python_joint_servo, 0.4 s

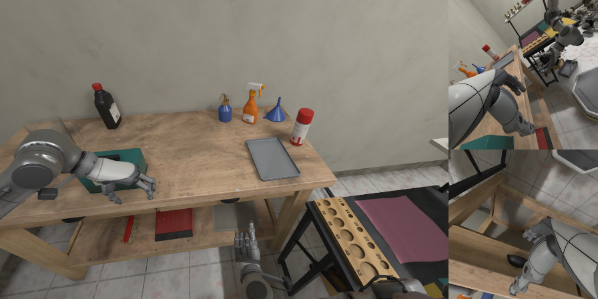R joints 10 35 -85 116 -47 -86 -71, 409 -137 78, 98 -17 9, 11 16 -98, 104, tips 9 -10 133, 25 113 135, 6 113 135, -12 113 131. L joints 26 58 -18 136 88 -80 -16, 471 212 273, 0 0 -100, -18 98 0, 75, tips 11 -6 134, 26 -96 135, 7 -96 135, -11 -44 71. Torso joints 751. Base. Head -8 42. Camera 136 -11 735, 73 -10 -67, -14 -99 0
right.servo_j([0.176, 0.612, -1.491, 2.028, -0.813, -1.500, -1.241])
right.gripper.move(0.104)
right.move_thumb(0.009, -0.010, 0.133)
right.move_index(0.025, 0.113, 0.135)
right.move_middle(0.006, 0.113, 0.135)
right.move_ring(-0.012, 0.113, 0.131)
left.servo_j([0.459, 1.017, -0.311, 2.365, 1.531, -1.401, -0.286])
left.gripper.move(0.075)
left.move_thumb(0.011, -0.006, 0.134)
left.move_index(0.026, -0.096, 0.135)
left.move_middle(0.007, -0.096, 0.135)
left.move_ring(-0.011, -0.044, 0.071)
torso.move(0.751)
base.move(0.000, 0.000, 0.000)
head.move(-0.138, 0.734)

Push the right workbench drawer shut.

finish()
